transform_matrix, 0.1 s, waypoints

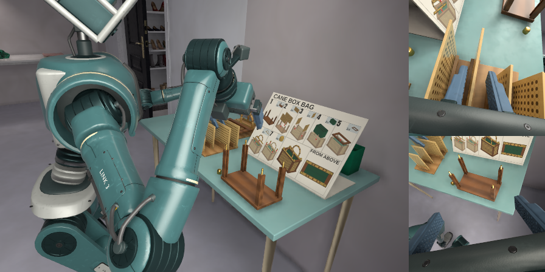R 352 -277 1121, 50 50 -71, 71 -70 1, 110. L 533 254 889, 17 -67 -72, -97 -25 1, 30. Base. Camera 107 -795 1321, 29 87 -40, 95 -31 2
right matrix: 0.495 0.713 0.496 0.352 0.512 -0.701 0.496 -0.277 0.702 0.008 -0.712 1.121; gripper: 0.110
left matrix: 0.184 -0.969 0.167 0.533 -0.696 -0.248 -0.674 0.254 0.694 0.008 -0.720 0.889; gripper: 0.030
base: 0.000 0.000 0.000

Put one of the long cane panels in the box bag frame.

right matrix: 0.487 0.717 0.498 0.352 0.517 -0.697 0.497 -0.277 0.704 0.016 -0.710 1.121
left matrix: 0.178 -0.969 0.174 0.533 -0.698 -0.248 -0.672 0.254 0.694 -0.002 -0.720 0.887; gripper: 0.000
base: 0.000 0.000 -0.001
